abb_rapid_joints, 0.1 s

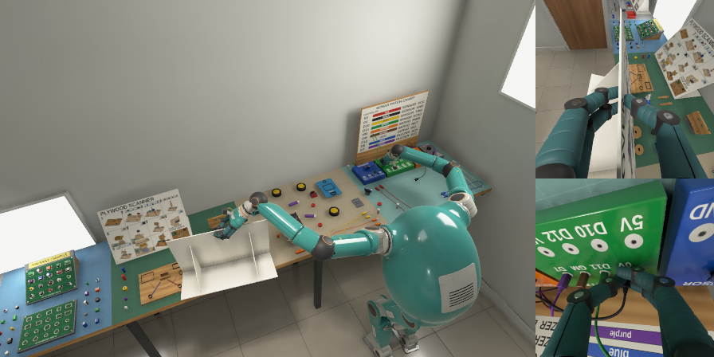R joints 85 59 -49 83 49 -79 -41, 706 -304 876, 54 -19 -82, 18 98 -11, 0, tips 0 -6 144, 12 -3 141, -12 12 146. L joints 80 135 -53 72 -103 73 -40, 285 851 1216, 16 77 -62, 98 -18 2, 0, tips 0 5 145, 12 -11 145, -12 -7 145. Torso joints 397. Base. Camera -685 892 2305, 72 -21 -66, -35 -93 -8
T_ROB_R: MoveAbsJ [85.5,59.2,-49.3,83.1,48.8,-79.2,-40.8], vmax, fine, tool0;
T_ROB_R: g_MoveTo 0.0;
T_ROB_R: Set_thumb [0.0,-6.3,143.6];
T_ROB_R: Set_index [11.5,-3.1,141.5];
T_ROB_R: Set_middle [-11.5,12.4,146.3];
T_ROB_L: MoveAbsJ [80.4,134.6,-53.4,71.9,-102.8,73.1,-39.6], vmax, fine, tool0;
T_ROB_L: g_MoveTo 0.0;
T_ROB_L: Set_thumb [0.0,5.2,144.5];
T_ROB_L: Set_index [11.5,-10.5,145.5];
T_ROB_L: Set_middle [-11.5,-6.5,145.2];
Set_torso [396.9];
Set_base [0.0,0.0,0.0];

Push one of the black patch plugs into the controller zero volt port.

T_ROB_R: MoveAbsJ [85.0,58.6,-49.9,81.8,49.0,-78.5,-41.3], vmax, fine, tool0;
T_ROB_R: Set_thumb [0.0,21.5,124.7];
T_ROB_R: Set_index [11.5,-16.2,133.4];
T_ROB_R: Set_middle [-11.5,-15.7,132.3];
T_ROB_L: MoveAbsJ [80.1,134.4,-52.6,71.7,-103.0,73.6,-39.6], vmax, fine, tool0;
T_ROB_L: Set_thumb [0.0,-20.7,127.6];
T_ROB_L: Set_index [11.5,11.6,134.1];
T_ROB_L: Set_middle [-11.5,20.6,128.1];
Set_base [0.0,0.1,0.0];
